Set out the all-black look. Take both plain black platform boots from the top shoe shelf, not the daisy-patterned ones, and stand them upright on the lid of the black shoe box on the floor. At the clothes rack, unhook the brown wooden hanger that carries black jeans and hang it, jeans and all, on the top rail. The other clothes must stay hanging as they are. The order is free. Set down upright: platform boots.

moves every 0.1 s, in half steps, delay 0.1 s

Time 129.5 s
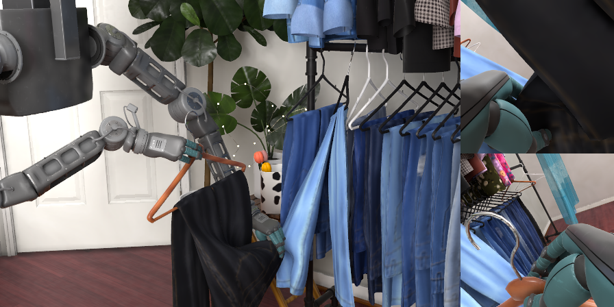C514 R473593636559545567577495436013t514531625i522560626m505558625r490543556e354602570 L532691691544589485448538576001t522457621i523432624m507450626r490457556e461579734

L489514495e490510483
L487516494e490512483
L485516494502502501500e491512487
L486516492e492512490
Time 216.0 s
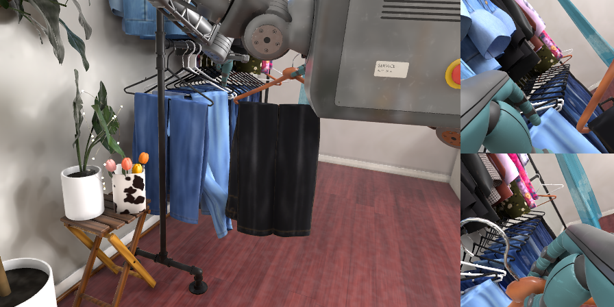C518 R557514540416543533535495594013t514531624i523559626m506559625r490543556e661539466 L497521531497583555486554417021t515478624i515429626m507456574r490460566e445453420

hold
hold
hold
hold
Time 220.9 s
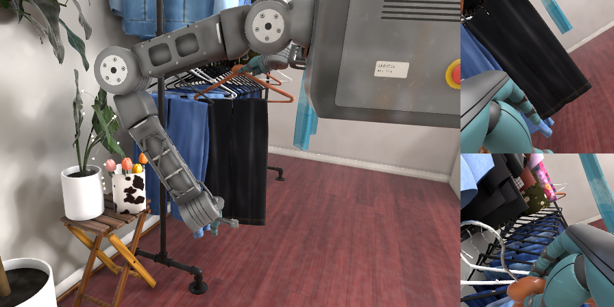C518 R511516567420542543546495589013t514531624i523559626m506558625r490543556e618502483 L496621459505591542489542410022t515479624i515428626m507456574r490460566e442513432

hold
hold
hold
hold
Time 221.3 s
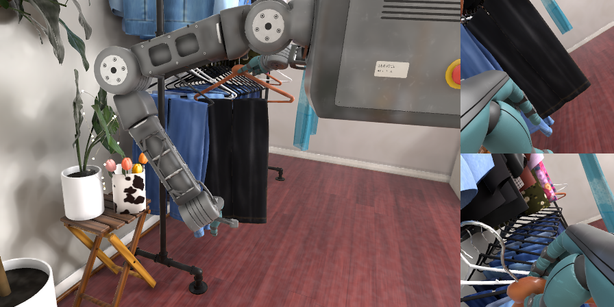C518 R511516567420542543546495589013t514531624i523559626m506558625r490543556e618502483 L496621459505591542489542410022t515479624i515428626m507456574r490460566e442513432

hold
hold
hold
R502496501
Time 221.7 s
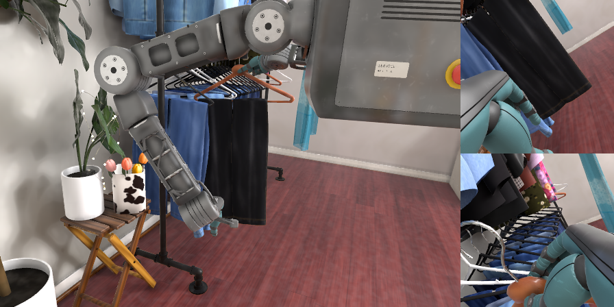C518 R511516567420542543546495589013t514531624i523559626m506558625r490543556e618502483 L496621459505591542489542410022t515479624i515428626m507456574r490460566e442513432

R503496502 B501500501
R505496503 B501500502
R508496503i498482492m499488495 B501500504
R509496501500502500500 B502500505
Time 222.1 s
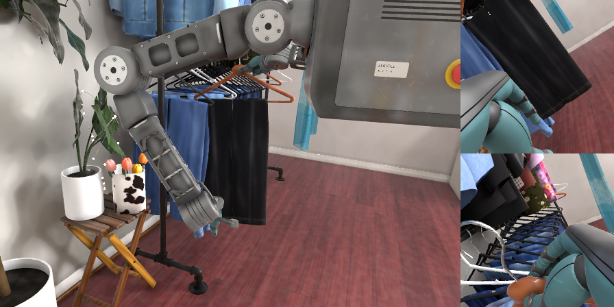C518 R511515567420542543545495589013t514531624i523559626m506558625r490543556e619502483 L496621459505591542489542410022t515479624i515428626m507456574r490460566e442513432

R511496502 B503499506
R512496503502504501500 B503499507
R518496504502504501500 B503499508
R518496502502504501500 B503499510
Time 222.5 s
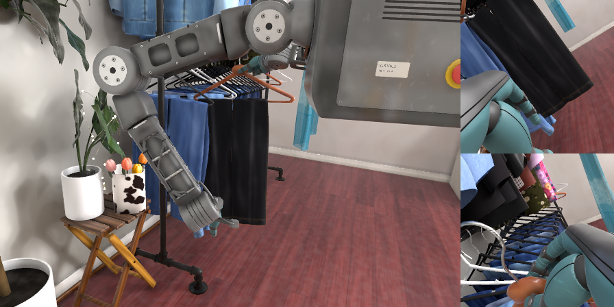C518 R511516567420542543546495589013t513531624i524559626m505559625r490543556e619503485 L495621459504591542491542410022t515479624i515428626m507456574r490460566e442513431

R521496501500504500500 B504499511
R521496501500504500500 B505499512
R525496506502506501500 B505498512
R526496504502506501500e522498507 B506498513
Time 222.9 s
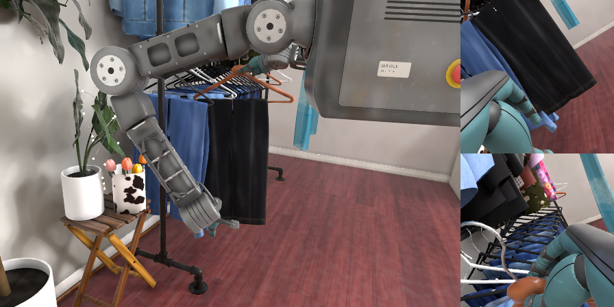C518 R511516567420542543545495589013t513531624i524559626m505559625r490543556e621504489 L494621457503591542494542409022t515479624i515428626m507456574r490460566e442513428

R529496502502506501500t506530488 L502500501 B506498515
R528494504502506501500 B506498516
R529496502500506500500 B507498517
R531498503500508500500 B507497517
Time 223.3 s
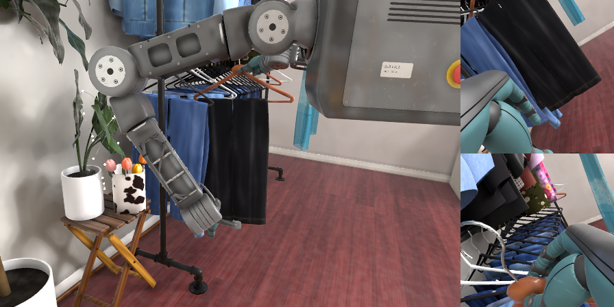C518 R511515567420542543546495589013t514531624i524559626m505558625r490543556e623504494 L493621456501591542498542409022t515479624i515428626m507456574r490460566e442513424

R533496504502508501500 B507497518
R537496504502508501500 B508497519
R536496503500508500500e529498506 B509496520
R536496503500508500500e529498506 B509496521
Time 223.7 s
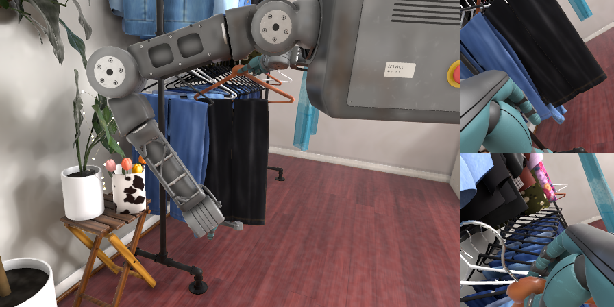C518 R511516567420542543546495589013t514531624i524559626m505558625r490543556e625506501 L492621454499591542503542409022t515479624i515428626m507456574r490460566e443513420

R538496503502508501500e529500506 B509496522
R538498503502508501500 B509496522
R538496503502510501500 B509496522
R540496504500510500500 B509495523
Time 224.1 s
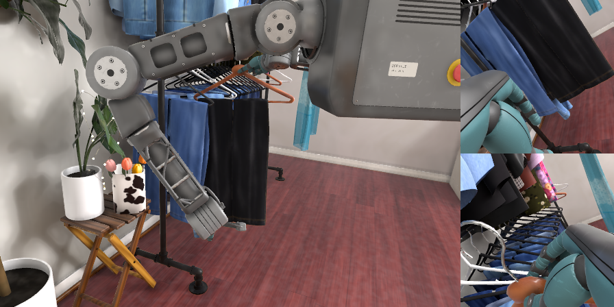C518 R511516567420542543545495589013t514531624i524559626m505558625r490543556e627506509 L492621453496591542508542410022t515479624i515428626m507456574r490460566e445513415

R540496504500510500500 B509495524
R542496505502510501500 B510495524
R540496504501510503500e529500506 B510494524
R540494504501510503500 B510494525
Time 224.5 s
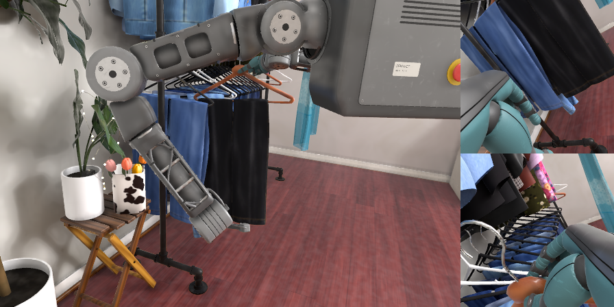C518 R511516567420542544546495589013t514531624i524559626m505558625r490543556e627508517 L491621450493591541514542410022t515479624i515428626m507456574r490460566e447513410

R542496505500510500500 B510494525
R540496504500510500500 B510493525
R538496503502510501500 B510493526
R540496504502510501500e523500505 B510493526
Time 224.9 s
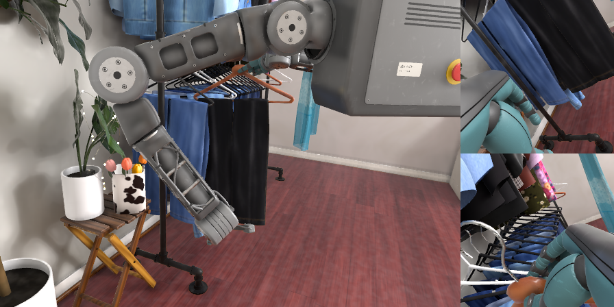C518 R511515567420542543546496589013t514531624i524559626m505558625r490543556e628508525 L491621447490591541522542412022t515479624i515428626m507456574r490460566e450513404

R539496505500510500500e522496507 B510493526
R539496505500510500500e520498505 B510493525
R537498504502510501500e521504504 B509492525
R537496504502512501500e520504503 B509492525
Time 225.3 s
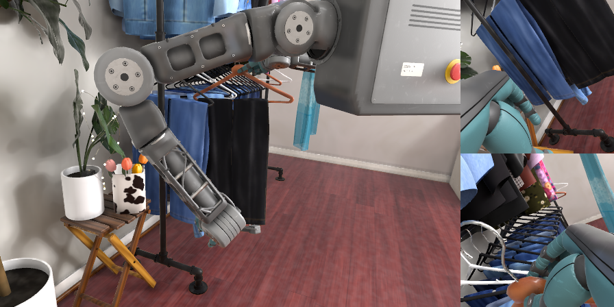C518 R511515567420542543546496589013t514531624i524559626m505558625r490543556e627509535 L491621445487591540528542414022t515479624i515428626m507456574r490460566e454513398

R540498504500512500500e518502504 B509492525
R535496505502510501500 B509492525
R535496505502510501500 B509492525
R535496505502510501500 B509492525
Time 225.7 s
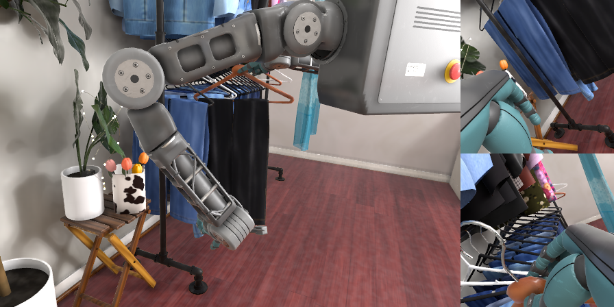C518 R511516567420542543546495589013t514531624i524559626m505558625r490543556e625509543 L493621442484591539535542416022t515479624i515428626m507456574r490460566e459513393

R535496505500510500500 B508492524
R533496504500510500500 B508492523
R533496504502510501500t504530487i497481491e516496505 B508492523
R529496506502508501500 B507492523
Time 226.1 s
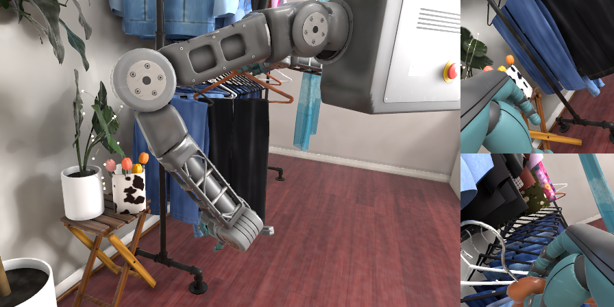C518 R511516567420542543546496589013t514531624i524559626m505558625r490543556e623511550 L494621440481591537541542419022t515479624i515428626m507456574r490460566e464513388

R529496506500508500500 B506492522
R528498504500508500500 B507492521
R527498505502508501500 B507492520
R524494508502508501500 B506492520
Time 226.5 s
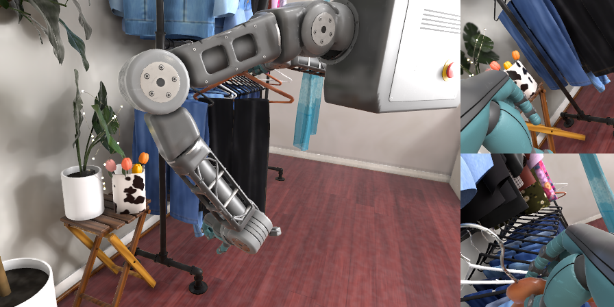C518 R511516567420542543545496589013t513530624i525558625m505558625r490543556e620511557 L497621437479591536546542422022t515479624i515428626m507456574r490460566e469513384

R525496506502508501500t506531487 B505493519
R524496503502508501500 B505493518
R521498504500508500500e507496504 B505493517
R520496505500508500500e507494504 B505494516
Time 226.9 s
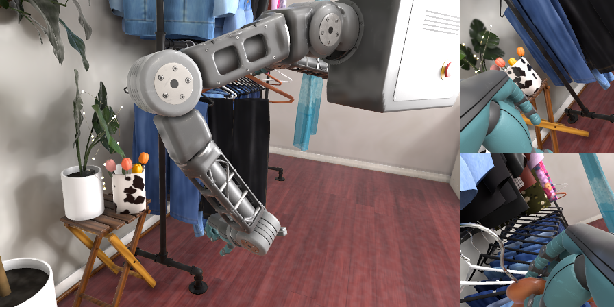C518 R511516567420542543546495589013t514530624i525558625m505558625r490543556e618512563 L498621435477591535550542424022t515479624i515428626m507456574r490460566e474513380

R517496506502506501500e507496504 B504494515
R517496503502506501500 B503494514
R518498502502506501500 B503495514
R516496505502506501500 B503495513
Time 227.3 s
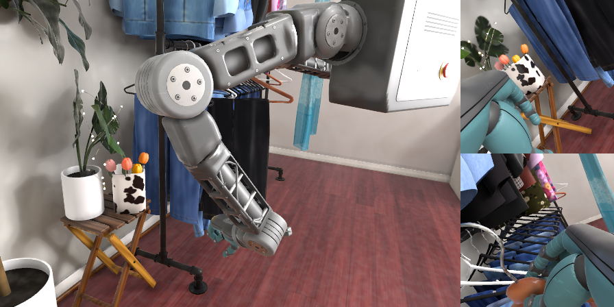C518 R512516567420542543546495589013t514530624i525558625m505558625r490543556e615511567 L500621434475591534553542426022t515479624i515428626m507456574r490460566e479513378

R511496505 B503495511
R511496505500504500500 B503496510
R511496505500504500500 B502497509
R508496503502504501500 B502497508
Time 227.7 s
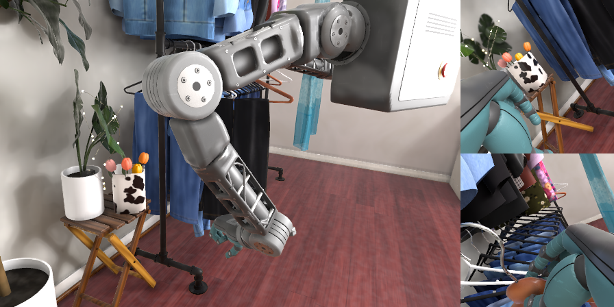C518 R511516567420542543546495589013t514530624i525558625m505558625r490543556e613512570 L502621433474591533556542428022t515479624i515428626m507456574r490460566e482513376

R509496501 B502497507
R506496501502502501500 B501497505
R505496503 B501498504
R504498500500502500500t507531487i495481491 B501499503
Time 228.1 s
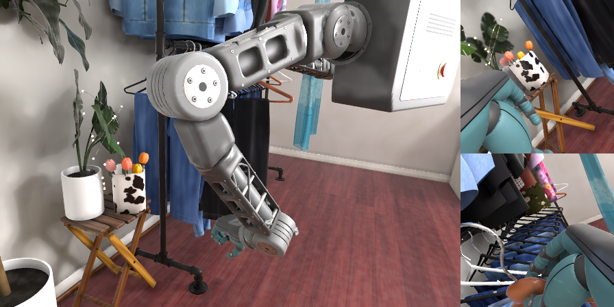C518 R511515567420542543546495589013t514530624i525558625m505558625r490543556e612512572 L502621432474591533557542429022t515479624i515428626m507456574r490460566e485513375

hold
R500496500
hold
hold
